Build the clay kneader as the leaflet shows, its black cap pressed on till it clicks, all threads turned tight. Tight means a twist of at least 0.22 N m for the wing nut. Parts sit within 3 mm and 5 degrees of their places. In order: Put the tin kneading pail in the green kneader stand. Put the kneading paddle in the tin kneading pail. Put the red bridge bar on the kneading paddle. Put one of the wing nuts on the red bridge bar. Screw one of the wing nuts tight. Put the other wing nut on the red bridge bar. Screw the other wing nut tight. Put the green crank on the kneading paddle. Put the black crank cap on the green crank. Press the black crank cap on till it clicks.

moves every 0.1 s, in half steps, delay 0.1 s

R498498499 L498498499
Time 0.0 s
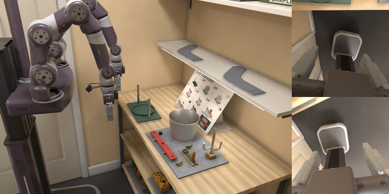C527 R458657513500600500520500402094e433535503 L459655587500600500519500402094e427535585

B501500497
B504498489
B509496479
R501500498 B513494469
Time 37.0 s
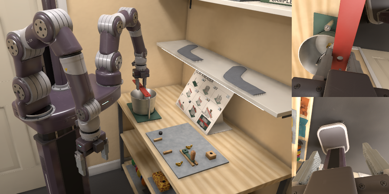C527 R456657422500600500437500422094e433535434 L493666609501600499406500467034e476552575

L478500552
L486506529
L494510510
hold
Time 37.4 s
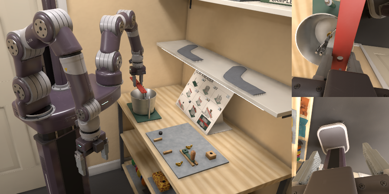C527 R456657422500600500437500422094e433535434 L489667619500600499405500468034e475555579

hold
L499498497
hold
hold
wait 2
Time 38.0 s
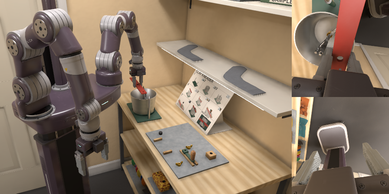C527 R456657422500600500437500422094e433535434 L489668619500600499405500468034e475555579

L500496496
hold
hold
hold
L509498508
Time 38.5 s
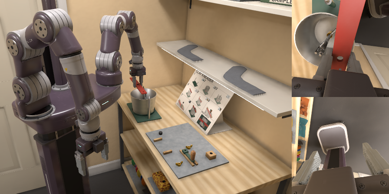C527 R456657422500600500437500422094e433535434 L489668619500600499405500468034e475555579

L521498516
L531500522
L535502527502500501500
L530504524
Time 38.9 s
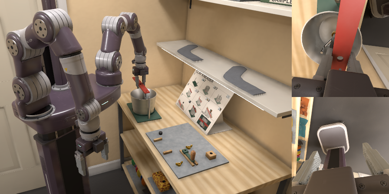C527 R456657422500600500437500422094e433535434 L496669624500600499405499468034e479559582

L520510514
L509514505
L502516501
L498518499
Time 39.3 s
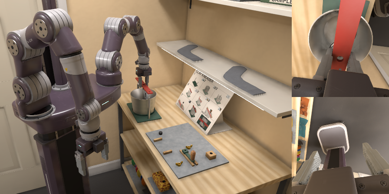C527 R456657422500600500437500422094e433535434 L499672626500600500405500468034e481562584

L498518499
L498516499
L497512501
L498512499
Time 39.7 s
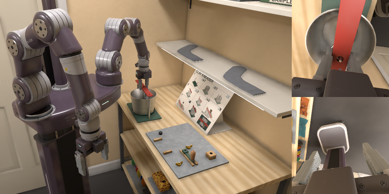C527 R456657422500600500437500422094e433535434 L498677626500600500405500468034e481565585

L498512499
L500512500
L499514502
L500512504
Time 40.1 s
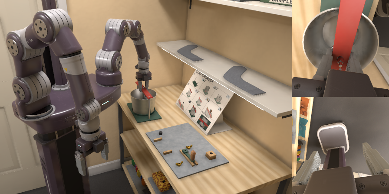C527 R456657422500600500437500422094e433535434 L498680626500600500405500468034e482568586

L500508504
L500504504
hold
hold
L500500504500500500516
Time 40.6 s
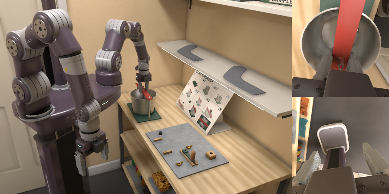C527 R456657422500600500437500422094e433535434 L498682626500600499405499468034e482570587

hold
hold
hold
hold
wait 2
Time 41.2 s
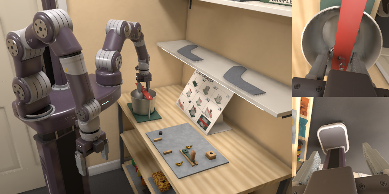C527 R456657422500600500437500422094e433535434 L499682627500600499405499468050e482570587

hold
hold
hold
hold
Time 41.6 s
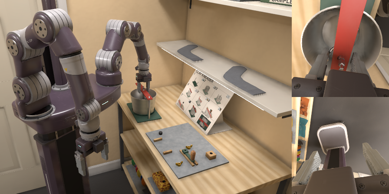C527 R456657422500600500437500422094e433535434 L499682627500600499405499468050e482570587

hold
L498486499
L499474497
L499472497
L500476491500498500500
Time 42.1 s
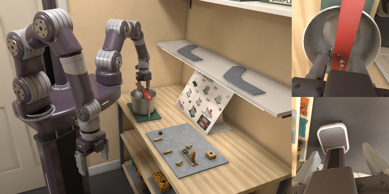C527 R456657422500600500437500422094e433535434 L499679627500600499405499468050e481567586

L506478478500492500500
L512482459500486500500
L520478436500478500500e510470458
L527472416500472500500
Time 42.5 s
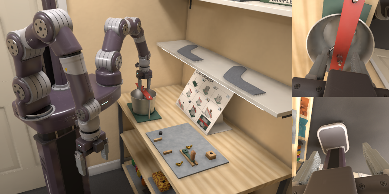C527 R456657422500600500437500422094e433536435 L501674621500600500408500460050e483561580

L531476405500470500500
L531484400500468500500
L532492399498466499500
L534500400498466499500
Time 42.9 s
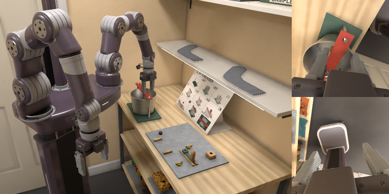C527 R456657422500600500437500422094e432536435 L507670600500600501420500440050e486553567

L532510399497466501500
L531518400498466499500
L530524402498468499500
L532528403497468498500
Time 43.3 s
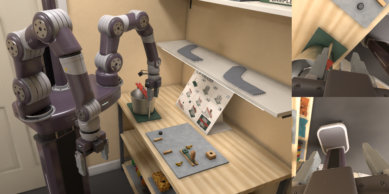C527 R456657422500600500437500422094e433536435 L514673578500600501439500421050e493553557

L531528400497468498500
L530528402498468499500
L531528405498468499500
L531528405498468499500
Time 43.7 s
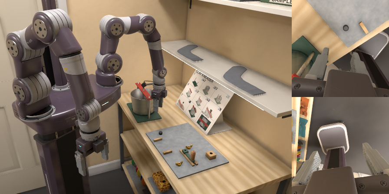C527 R456657422500600500437500422094e432536435 L521680557500600501460500408050e502557546

L530528402498468499500
L531528400499468497500
L530528402499468497500
L532528403497468498500
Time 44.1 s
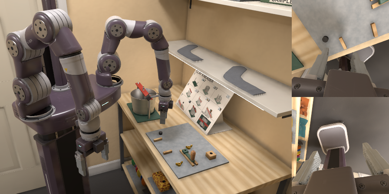C527 R456657422500600500437500422094e432536435 L528686536500600501484501401050e509562531

L532528403497468498500
L532528403498468499500
L530528402498466499500
L529528404497468498500
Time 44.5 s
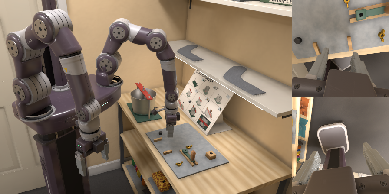C527 R456657422500600500437500422094e432536435 L535693515500600501509501400050e514570516

L529524408497470498500
L527522416498472499500
L521520429498476499500
L515516444498482499500
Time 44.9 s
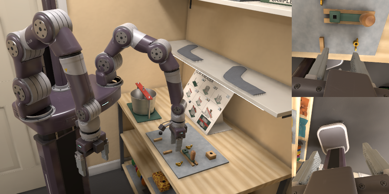C527 R456657422500600500437500422094e432536435 L541698496500600501531501405050e516577504

L512510463498488499500
L506504478498492499500
L501502489
hold
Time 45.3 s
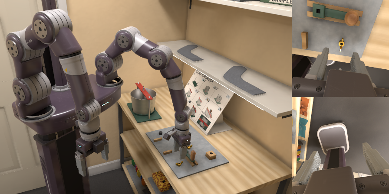C527 R456657422500600500437500422094e432536435 L543701488500600501539501408050e516580501

hold
hold
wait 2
L498498503
hold
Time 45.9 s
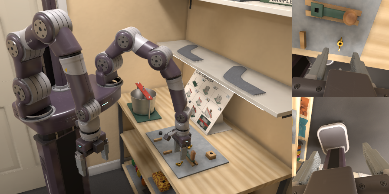C527 R456657422500600500437500422094e432536435 L543701488500600500539500408050e516580501

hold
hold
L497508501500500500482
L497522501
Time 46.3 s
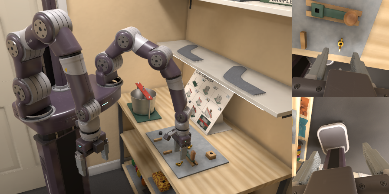C527 R456657422500600500437500422094e432536435 L543702488500600500539500408042e516581501

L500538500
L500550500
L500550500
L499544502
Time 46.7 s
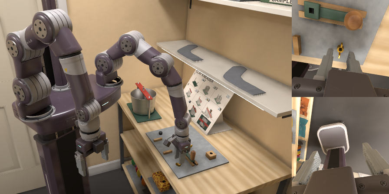C527 R456657422500600500437500422094e432536435 L544712488500600500539501408032e518590500

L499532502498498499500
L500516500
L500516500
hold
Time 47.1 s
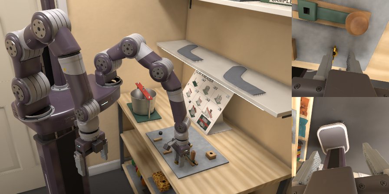C527 R455657422501600500437500422094e433536435 L544715489500600501540500408032e519594500

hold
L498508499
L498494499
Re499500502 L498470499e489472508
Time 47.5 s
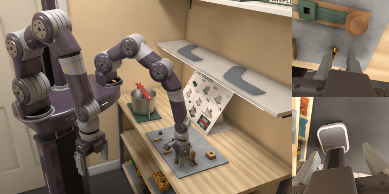C527 R456657422500600500437500422094e432536435 L544714488500600501540501408032e518593500

L499446502
L496440503
L495450502
L498466499
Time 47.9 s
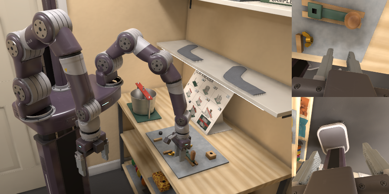C527 R456657422500600500437500422094e432536435 L543703489500600500540499408032e516583502

L500480500
L500490500
hold
L497498501
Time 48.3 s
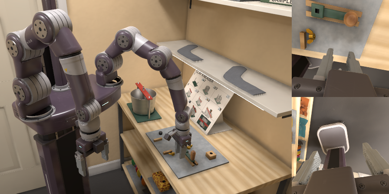C527 R456657422500600500437500422094e432536435 L544701488500600500540500408032e516581502

hold
L497498501500502500522
L496498507500514500500
L494498515500530500500
L489496528501550498500
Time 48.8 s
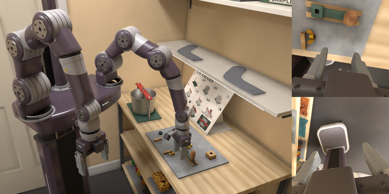C527 R456657422500600500437500422094e432536435 L543701490500600500532500405054e516580503

L485496540501570498500
L483496543500580500500
L482496545500582500500
L483496543500582500500
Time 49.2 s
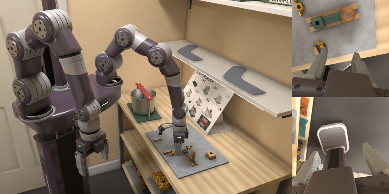C527 R456657422500600500437500422094e432536435 L540700498500600499479499402054e516578508

L483498543502582501500
L486496538503574499500
L487496532501562498500
L490496522500544500500
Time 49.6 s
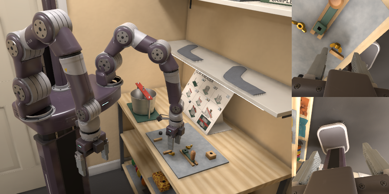C527 R456657422500600500437500422094e432536435 L537700507500600500429500430054e515576514

L492498514502526501500
L496498507
L498498503500502500500
hold
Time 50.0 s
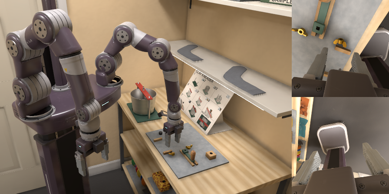C527 R456657422500600500437500422094e432536435 L536700509500600500418500443054e516576515

L498498499
L498500499500500500494
L497508501500502500500
L497518501
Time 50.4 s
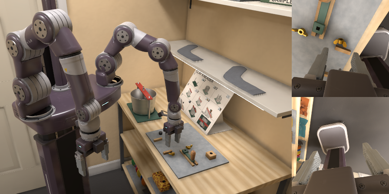C527 R456657422500600500437500422094e432536435 L537700509500600500418500443048e516577515

L498532499501502498500
L500542500501504498500
L500542500500504500500
L497538501
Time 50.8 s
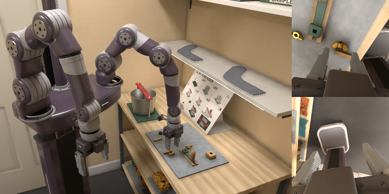C527 R456657422500600500437500422094e432536435 L537708509500600500416500446048e518585514

L497534501
L497528501
L500520500
L500514500
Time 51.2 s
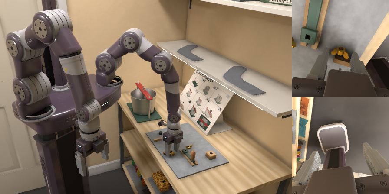C527 R456657422500600500437500422094e432536435 L537716509500600500416500446048e519591514

hold
hold
hold
L497498501500500500460
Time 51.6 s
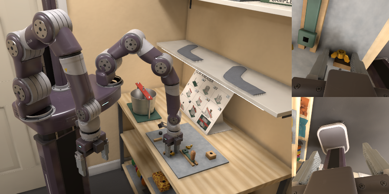C527 R456657422500600500437500422094e432536435 L537717509500600500416500446048e519592514

L497498501500500500460
L498498499500500500460
hold
hold
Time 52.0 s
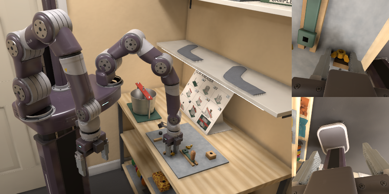C527 R456657422500600500437500422094e432536435 L537717509500600500416500446040e519592514

L497488501
L497474501
L497458501
L497448501
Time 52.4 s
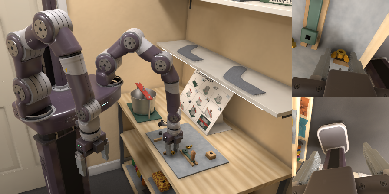C527 R456657422500600500437500422094e432536435 L537712509500600500416500446040e518587514

L497446501e480456503
Re500500500 L497452501e483460502
L500464500
L500478500
